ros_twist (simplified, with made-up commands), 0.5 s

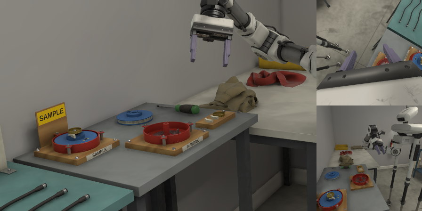R 514 264 264, -24 56 -79, 71 65 25, 78. Base. Camera -297 1418 526, 64 -73 -26, -77 -64 -9

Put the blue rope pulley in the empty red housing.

twist: {linear: {x: 0.251, y: -0.071, z: -0.092}, angular: {x: -0.15, y: 0.07, z: -0.57}}
gripper: {position: 0.078}
cmd_vel: {linear: {x: 0.000, y: 0.000}, angular: {z: 0.000}}
